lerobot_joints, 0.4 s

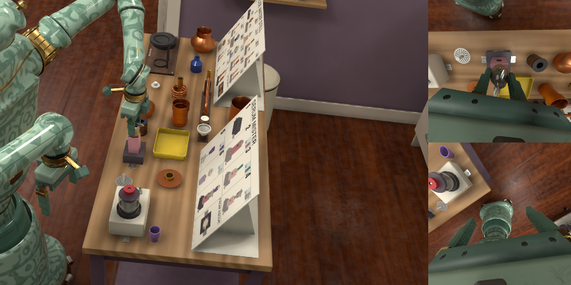R joints 127 38 -99 123 -102 103 -129, 402 -129 1000, 0 0 -100, 0 -100 0, 110. L joints -26 123 22 133 115 -69 83, 381 305 883, -1 1 -100, -10 100 1, 36. Torso joints 240. Base. Camera 1005 -924 2066, -21 72 -66, 92 37 11
{"right_j1.pos": 126.8, "right_j2.pos": 38.0, "right_j3.pos": -99.0, "right_j4.pos": 123.2, "right_j5.pos": -102.3, "right_j6.pos": 102.6, "right_j7.pos": -129.2, "right_grip.pos": 100, "left_j1.pos": -26.0, "left_j2.pos": 123.3, "left_j3.pos": 21.9, "left_j4.pos": 133.0, "left_j5.pos": 115.0, "left_j6.pos": -68.6, "left_j7.pos": 82.8, "left_grip.pos": 33, "t1.pos": 240.4, "forward.pos": 0.0, "left.pos": 0.0, "turn_left.pos": 0.0}

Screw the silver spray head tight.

{"right_j1.pos": 126.9, "right_j2.pos": 38.0, "right_j3.pos": -99.0, "right_j4.pos": 123.2, "right_j5.pos": -102.2, "right_j6.pos": 102.7, "right_j7.pos": -129.2, "right_grip.pos": 100, "left_j1.pos": -30.6, "left_j2.pos": 118.3, "left_j3.pos": 29.0, "left_j4.pos": 133.3, "left_j5.pos": 114.8, "left_j6.pos": -76.6, "left_j7.pos": 30.1, "left_grip.pos": 24, "t1.pos": 239.8, "forward.pos": 0.0, "left.pos": 0.1, "turn_left.pos": 0.0}
